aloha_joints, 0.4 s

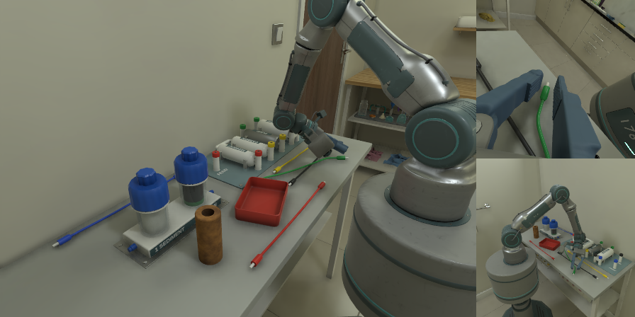R joints -1 49 112 -47 73 -25, 400 -167 49, -50 -72 -48, -85 50 14, 23. Torso joints 149. Base. Camera -206 664 508, 75 -48 -46, -54 -84 0
[-0.022, 0.855, 1.955, -0.828, 1.278, -0.438, 0.26, 0.149, 0.000, 0.000, 0.000]

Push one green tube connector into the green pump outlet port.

[-0.013, 0.869, 1.927, -0.789, 1.286, -0.443, 0.26, 0.149, 0.000, 0.000, 0.000]
